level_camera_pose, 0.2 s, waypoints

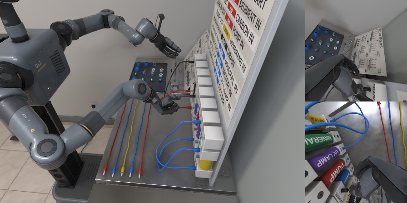R 90 571 625, 89 14 43, -12 99 -7, 30, tips 17 23 123, 26 70 124, 6 70 124, -15 70 121. L 119 473 931, 85 44 -29, 7 -64 -76, 30, tips 17 -23 123, 26 -70 125, 6 -70 124, -15 -70 121. Base. Camera 791, -2 67 74, 100 3 0
R522643406589514543488599493030t500500500i500500500m500500500r500500500 L530618483585544471507436424030t500500500i500500500m500500500r500500500 B500500500

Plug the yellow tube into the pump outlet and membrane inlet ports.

R510643408589513543489599493030t501499500m500501500r500501500 L517618484585545471508436424030
